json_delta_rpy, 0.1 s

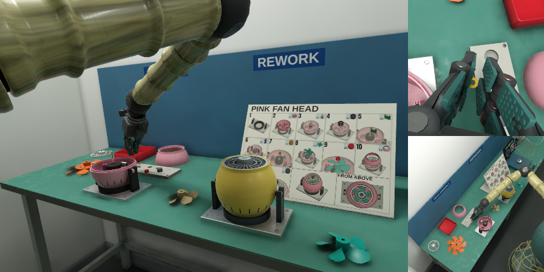R 778 182 121, 22 54 -81, 93 -38 0, 12. Base. Camera 84 -605 366, 82 53 -21, 53 -85 -7

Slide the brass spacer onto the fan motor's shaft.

{"arm": {"position": {"x": -17.5, "y": -5.4, "z": 11.3}, "rotation": {"roll": 0.1, "pitch": -0.2, "yaw": -2.5}, "grip": 0.00}}
